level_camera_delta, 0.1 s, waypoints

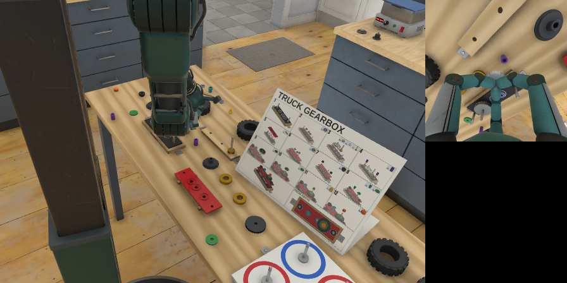R -40 768 1039, 1 100 0, -62 1 -78, 3, tips 0 -11 135, 9 5 136, -8 4 135. Base. Camera 836, 3 63 78, 100 -5 0

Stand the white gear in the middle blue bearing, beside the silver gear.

R432507515500481501497t500505497i491494493m508496494 B500500500
